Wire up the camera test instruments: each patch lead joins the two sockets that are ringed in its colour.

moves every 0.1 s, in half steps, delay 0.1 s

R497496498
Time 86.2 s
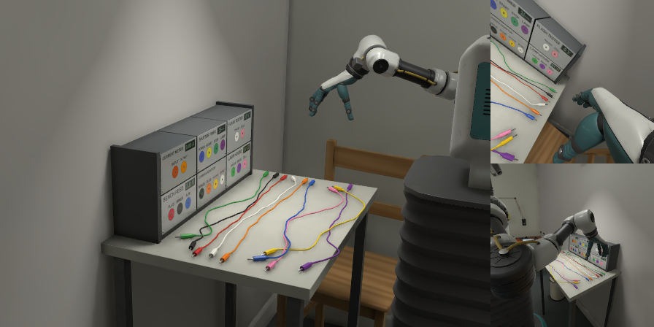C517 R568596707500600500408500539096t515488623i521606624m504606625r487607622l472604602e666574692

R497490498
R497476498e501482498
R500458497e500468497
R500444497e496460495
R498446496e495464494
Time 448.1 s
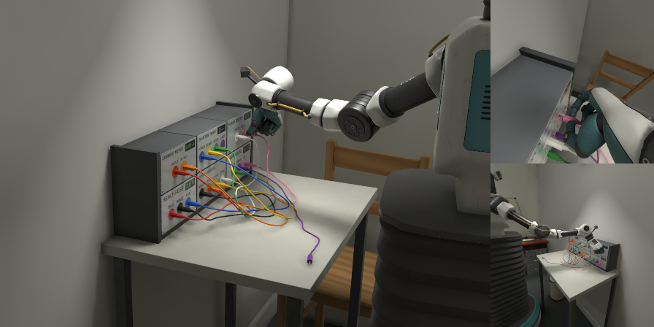C517 R508612696454589503536516592000t519536606i523557609m506545563r490543556l478542551e572573607

Rt502513493i499485489
Rt502509496i502490494
Rt502506497i502493495
Ri501494496
Ri502493495
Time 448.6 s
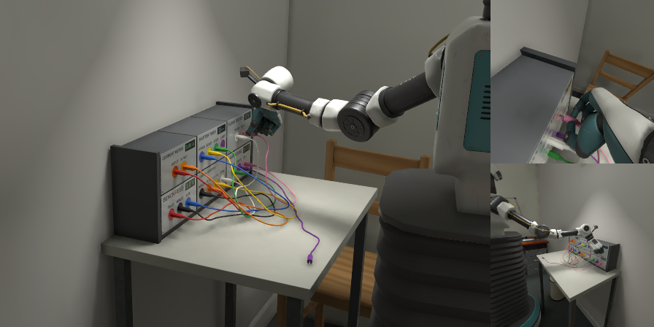C517 R508612695453588503536516592000t519535606i519556608m506545563r490543556l478542551e572573607

R498496496t501507497
R495496496
R491496495i501492495
R490496497t502509496i501490494
Rt502511495i501489493
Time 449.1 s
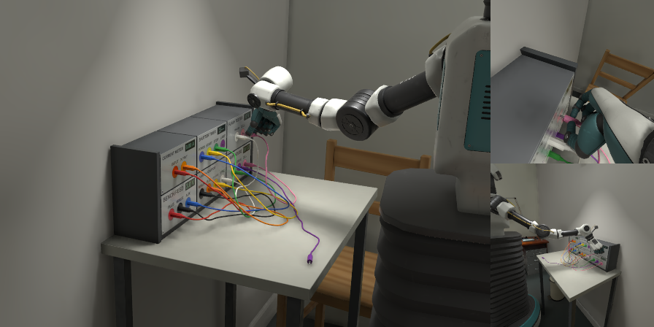C517 R507612695454589503537516592000t518535606i519556608m506545563r490543556l478542551e571572607

Rt503512494i502487492
Rt503514493i503486491
Rt503515492i503485490
hold
Rt503514493i503486491
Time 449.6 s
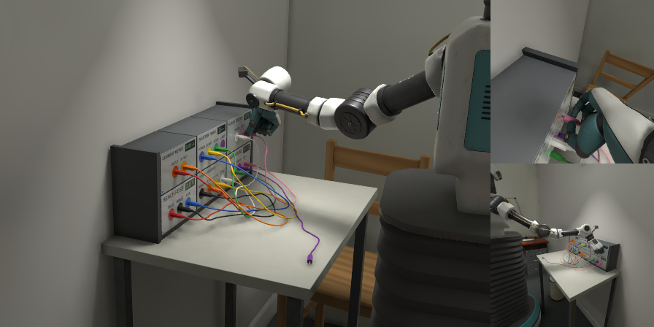C517 R507612696453588503537516592000t518536606i519557608m506545563r490543556l478542551e570572607

R499494494t501506497i501493496
R502494494t500499500i500501500
R506496495t500497501i500503500
R511498493t500496500i500503500
R526500490
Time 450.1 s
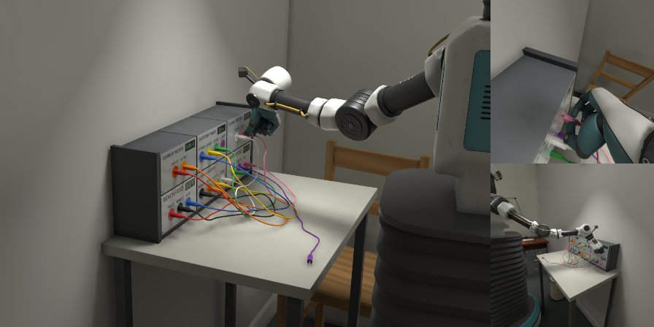C517 R507612695453588503536516592004t518533606i518559608m506545563r490543556l478542551e572573607

R538502487t500501500i500498500m500499506r500498505l501498505
R539500485t499505500i500494499m500498512r500497510l501497509
R527498488r500498509
R513498493t500504500i501495500
Rt500502500i501495500
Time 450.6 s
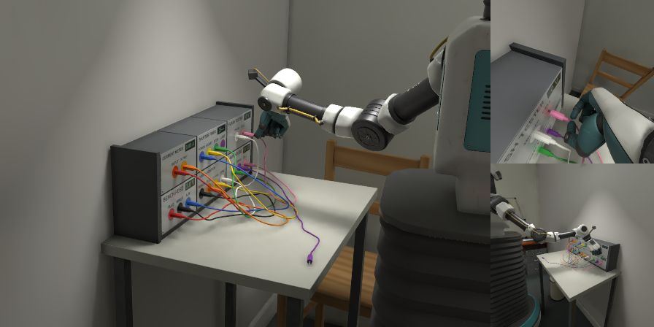C517 R514613693453588503536516592000t518537606i519554608m506543574r490540566l479539559e581579608

Rt500502500
R501496498t500503500i501495499
R498494499t500504500
R497492498t500505499
R491492498t500504498i500496497m500500499
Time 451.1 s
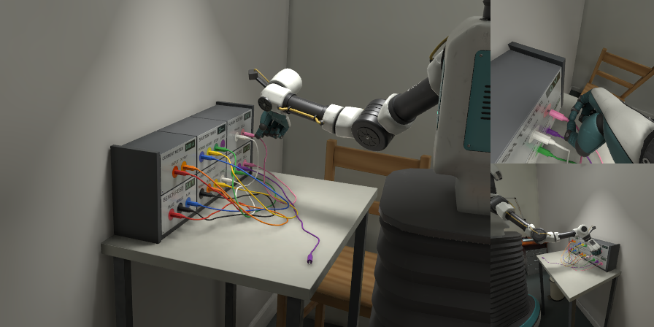C517 R514613693454589503536516592000t518538608i520551609m506543574r490540566l479539560e581578608

R487492500t501508495i501491494m500500497r500500497l500500498
R482492501t501513492i502487490l501500497
R479494501m500500497r500500497
R476494502m500500497r500500497l501501497
R476492502m500500497r500500497
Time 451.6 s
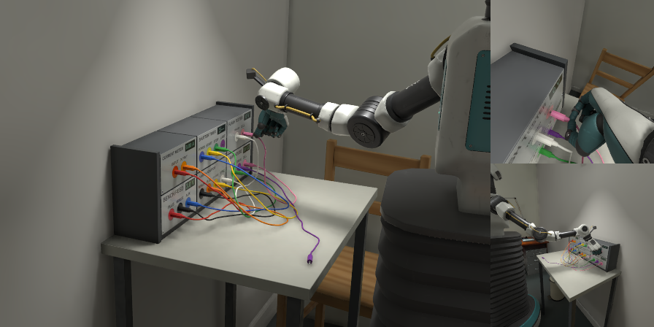C517 R512612694454589503537516592000t518539607i519551609m506543570r490540562l479539556e577576607

R479492501m500500497r500500497l500500498
Rm500500497r500500497l500500498
Rm500500497l500500498
Rm500500497r500501498l500501498
R483494499m500500497r500501498l500501498
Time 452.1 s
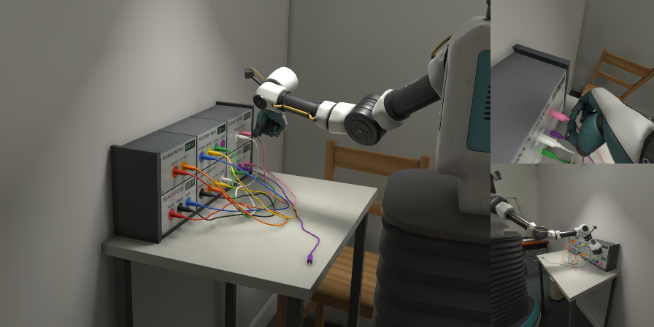C517 R511612694454589503537516592000t517539607i519551609m507544565r490540558l479540553e575575607

R486494499t502512493i503488491r500501499
R497498498t501507495i501495494m500500502r500500502l500500502
R504498495t501498498i500505498m500500505r500499506l500499503
R505498496t500494501i499510500m500500509r500499505l501499507
R505496496t500493501i499510501
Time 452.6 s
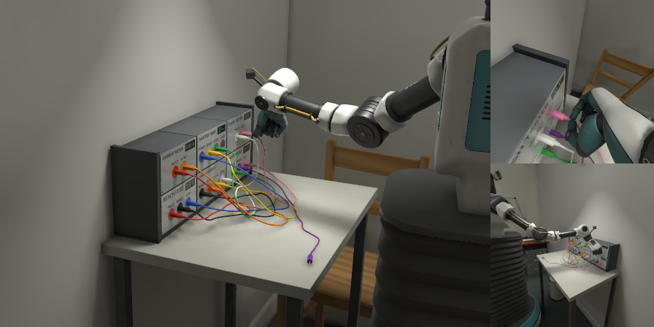C517 R511612694453588503536516592000t518537605i519556607m507543569r490540562l479539556e578577608

R505490496t500493501m500500505r500500502
R506480495500498500500t500497500i499502500r500500502
R512468491500494500500t500500501r500500502
R518462483502490501500t500499500i500501500
R525466464502488501500r500500502
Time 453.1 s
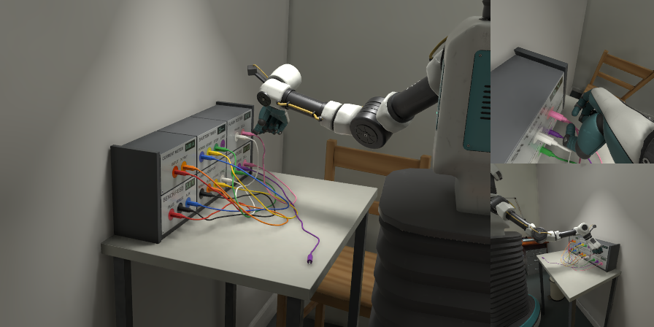C517 R514608693453588502533516593006t517531607i518562608m507543574r491540565l479539559e583578609

R528476438502486501500t500499500
R527494410500488500500
R526508391500488500500
R525518383499486502500
R527520384500482503500
